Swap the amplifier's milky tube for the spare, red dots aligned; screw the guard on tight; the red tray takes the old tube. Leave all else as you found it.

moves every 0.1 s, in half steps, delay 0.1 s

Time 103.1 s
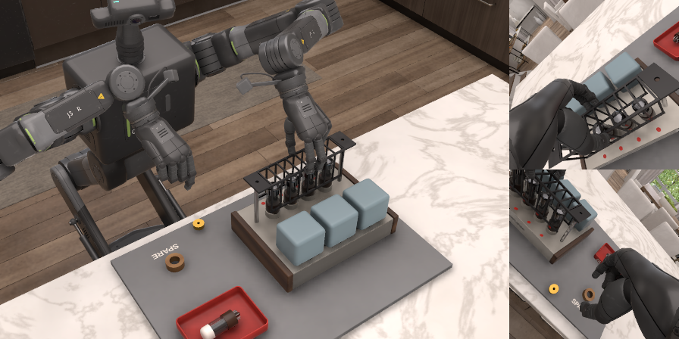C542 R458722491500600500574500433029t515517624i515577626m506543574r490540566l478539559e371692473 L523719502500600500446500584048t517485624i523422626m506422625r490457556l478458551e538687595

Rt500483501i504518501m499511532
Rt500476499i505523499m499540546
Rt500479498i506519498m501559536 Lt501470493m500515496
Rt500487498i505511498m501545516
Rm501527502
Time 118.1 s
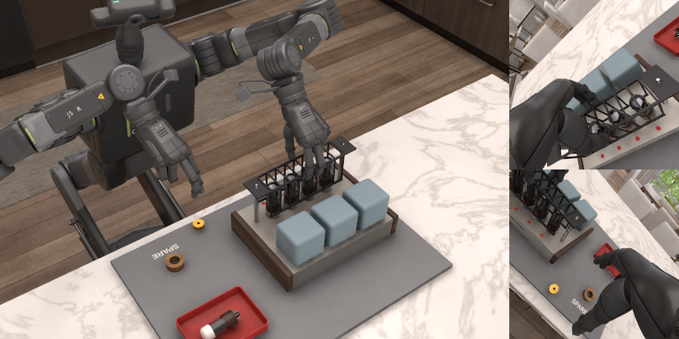C542 R458722491500600500574500433096t515488623i523606624m506606625r490540566l478539559e371692473 L523723502501600501445499584048t515485624i524422626m506422625r490457556l478458551e539689594

L501504503497500503500
hold
hold
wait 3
Rt500509501i500492501m500495500 L499500502t501482497i499509499m500509498
R499498502500502500500t500514501i500487501m500490500 Lt500497500i500502500m500502500
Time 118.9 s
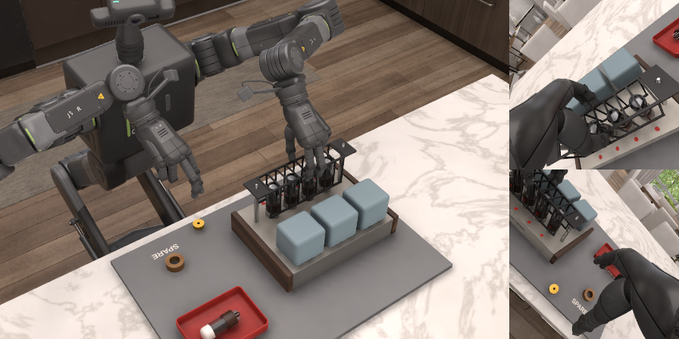C542 R458722491500600500574500433096t515488623i523606624m506606625r490540566l478539559e371692473 L523724502499600500446500584048t515485624i524422626m506422625r490457556l478458551e540690595

Rt500515501i500486501m500488500 Lt500501500i500499500m500499500
R499498502500500500500t500513500i500488500m500488500 Lt500501500i500498500m500498500
Rt500513500i500488500m500488500 Lt500501500i500498500m500498500
Rt500513500i500489500m500488500 Lt500502500i500497500m500498500
Rt500513500i500488500m500488500 L499490504t500507500i500494500m500493500r500502502l500501502
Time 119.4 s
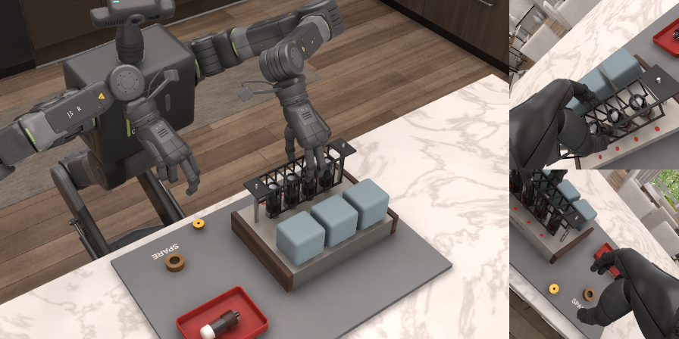C542 R458722491500600500574500433064t515509624i523585625m506589625r490540566l478539559e372692473 L523724502499600500446500584053t515488624i524420626m507420625r490457556l478458551e540690595

R501502503500498500500i500494500m500488500 L499478504r500501504l500501503
R502508505t500502500i500495500m501495500 L501458509t500504500m500496500r500503505l501502506
R504512506500496500500t500502500i500496500m501495500 L506446519500498500500t500501500r500501506l500500504
R507518505500494500500t500503499m500498499 L516454549500490500500t500499500l500500502
R509522505498494499500t501517496i500491498m499491497r500501498l501500498 L528474576500480500500r500499503l500500502e509490563
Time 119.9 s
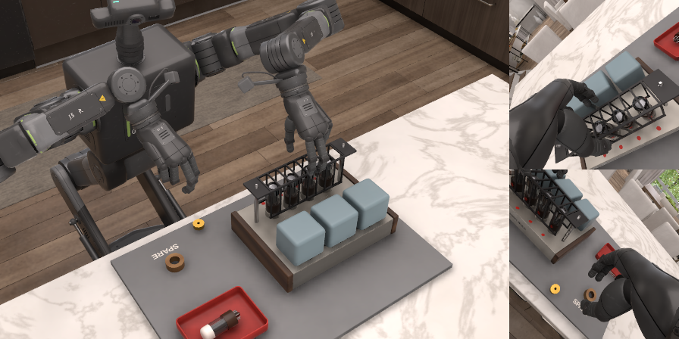C542 R459723492500600500575500434039t515520624i523573626m507575625r490540566l478539559e372693472 L524718503499600500445500584066t515494624i524414626m507413625r490460562l478460556e539688596

R511528506498492499500t500503500i500498500m500498500r500501500l501500500 L535492591500476500500r500500502
R514532509500492500500t500496501i500502500r500500501l500500501 L537496597500476500500t500496500i500501499m500503500r500500502l501501503
R514538507500490500500 L539500597502476501500t500491500i500507499m500508500
R514542507500490500500 L538498595503476499500t500487500i500511500m500512500
R511546504500488500500 L536502594503476499500t500493500i500508500m500508500e507518579
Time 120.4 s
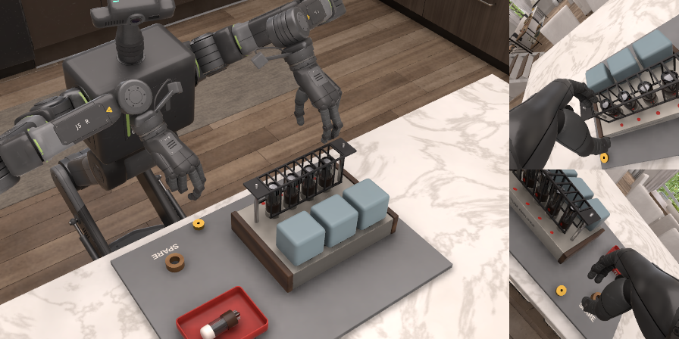C542 R462731493500600500579500439033t515524624i523571625m506571625r490540566l479539560e374697470 L532715524499600499431500572058t515490624i524416625m507417625r490460566l479461559e542689614

R511546506500488500500 L535508591501476498500t500493499m500503499l500500499e504522576
R509548505500488500500t500499500 L532534576500474500500t500501500i500502500m500502500l501500500e505528562
R509546505500488500500 L528564553502472501500t500498500i500504500m500503500l500500501
R508542503501490498500 L520586526502474501500t500496500i499503500l500500501
R506540502501492498500 L516596510503476499500t501484497i499508499m499507498r500500498l500500498
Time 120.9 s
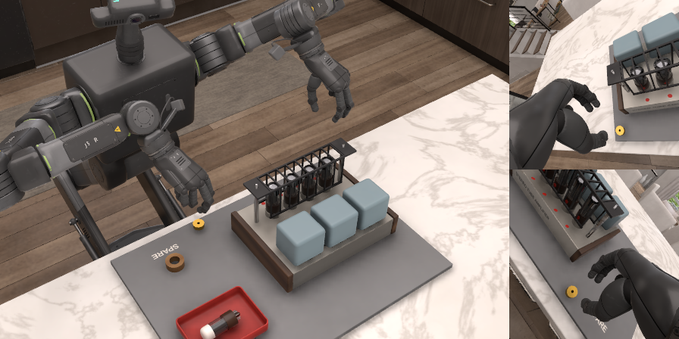C542 R465743494500600499585500447035t515522624i523572625m507572625r490540566l478539560e375703468 L541721544499600499417500555040t515481624i524426625m507426625r490459566l479461559e544695630

R504534501500492500500 L512598502501476498500t500501500i500500501m500501500r500501500l500500499
R502528501500492500500 L510594502501476498500t500493499i500505499m500505499r500500499l500500499e509522488
R501522503500494500500e498506499 L508584503500484500500t499506502i501498500m500498501r500500501l500500501
R499516502 L504572501500492500500i500498500m500498501
R499508502498498499500 L499550502
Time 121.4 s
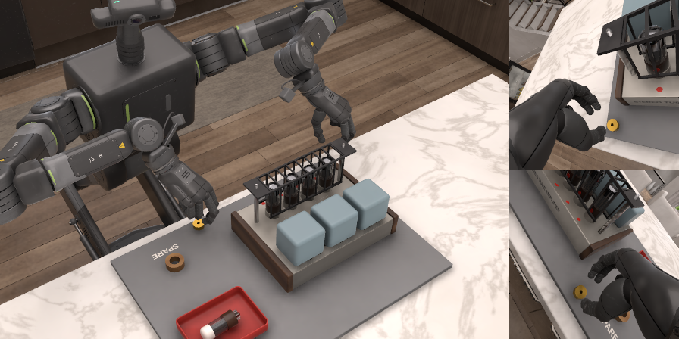C542 R467752494500600500588500453035t515522624i523572625m507572625r490540566l478539560e375708467 L545745545500600500407500538027t515473623i523431625m506431624r490460565l479461559e547702630

R499506502500498500500 L497532501
R499502502 L497512501t500501500
hold
hold
hold
R497504503 L498504499
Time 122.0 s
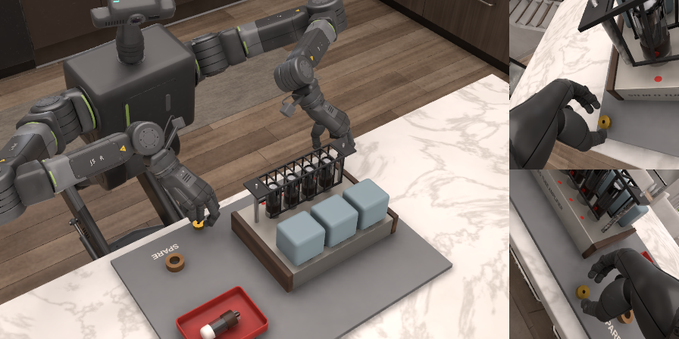C542 R467753494500600500589500454035t515522624i523572625m507572625r490540566l478539560e376708467 L545753545500600500407500537035t515478625i523428625m506428625r490460566l479461559e548705630

R496512505 L498514499
R496522505 L498522499
R497524503 L499524502
R497522501 L499522502
R497518501t500502500i500498500m500498500 L497518501t500496500i500503500m500503500
